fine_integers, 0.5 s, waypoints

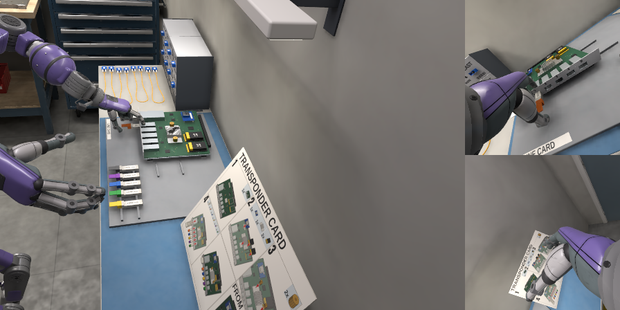R 421 -356 414, 86 43 -27, 35 -89 -30, 96, tips 15 -12 123, 21 106 124, 4 106 125, -13 107 122. L 499 297 33, 20 0 -98, -98 -3 -20, 36, tips 11 -26 125, 14 -111 118, 7 -45 65, -10 -42 58. Base. Camera 487 -845 815, 28 74 -61, 96 -27 11
42104,-35601,41385,-21815,-1524,-15408,9600,1495,-1204,12306,2111,10565,12424,395,10633,12532,-1254,10669,12162,49927,29747,3322,-21523,20851,-2144,3629,1091,-2649,12471,1350,-11073,11842,656,-4483,6542,-1002,-4203,5841,0,0,0

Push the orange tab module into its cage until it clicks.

42067,-35637,41389,-21832,-1513,-15389,9600,1492,-1201,12307,2112,10562,12425,393,10631,12533,-1256,10666,12164,49897,29792,3095,-21562,20967,-2010,5079,1452,715,12428,1718,-8863,12775,656,-4379,7409,-1000,-4060,6588,18,1,-1
